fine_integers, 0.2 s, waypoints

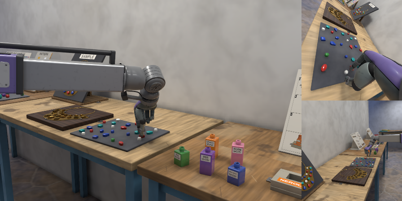R 695 -339 47, 0 0 -100, 71 71 0, 8, tips 15 28 122, 15 67 123, 6 36 86, -8 31 78, -18 32 70. Base. Camera -114 -868 363, 84 51 -21, 52 -86 0
69496,-33878,4671,-12019,-29010,58,812,1537,2830,12207,1506,6694,12280,641,3592,8641,-847,3124,7849,-1802,3226,7014,0,0,0

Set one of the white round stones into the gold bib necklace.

69658,-33492,3930,-12019,-29010,58,818,1520,2823,12211,1565,6708,12277,641,3596,8654,-853,3118,7834,-1755,3249,7046,1,0,0
